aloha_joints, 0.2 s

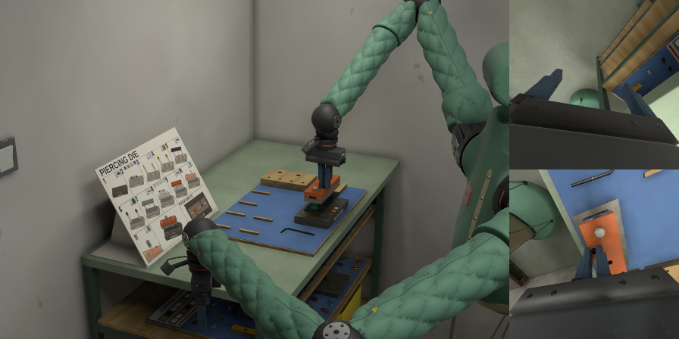R joints -9 127 -5 139 106 -54 166, 478 -414 130, -1 0 -100, 85 -52 -1, 9. L joints 71 32 -75 95 74 -96 59, 814 91 -3, 0 0 -100, 0 -100 0, 110. Torso joints 585. Base. Camera 681 1643 960, 0 -94 -35, -100 0 0
[1.239, 0.567, -1.303, 1.656, 1.293, -1.673, 1.037, 1.00, -0.152, 2.222, -0.083, 2.426, 1.858, -0.937, 2.903, 0.08, 0.585, 0.000, 0.000, 0.000]

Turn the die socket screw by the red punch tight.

[1.239, 0.567, -1.303, 1.657, 1.293, -1.673, 1.037, 1.00, -0.147, 2.221, -0.086, 2.429, 1.851, -0.932, 2.907, 0.18, 0.585, 0.000, 0.000, 0.000]
